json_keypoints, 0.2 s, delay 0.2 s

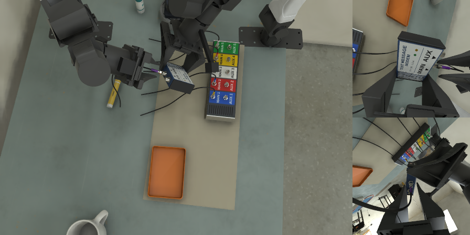R 284 -37 214, -2 84 -54, -84 28 46, 27. L 265 5 166, 38 -50 -78, 0 -84 54, 60. Camera 614 36 929, -29 -2 -96, -5 100 -1
{"right": {"points": [286.3, -138.1, 278.8, 303.9, -43.9, 202.9, 264.6, -30.8, 224.4]}, "left": {"points": [219.6, 65.1, 259.3, 265.1, -28.1, 187.0, 264.9, 39.0, 144.2]}}

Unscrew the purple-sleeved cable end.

{"right": {"points": [285.5, -135.5, 283.1, 286.5, -47.0, 198.7, 281.3, -22.2, 237.5]}, "left": {"points": [219.6, 64.9, 259.4, 265.1, -24.0, 184.4, 264.9, 34.6, 147.0]}}
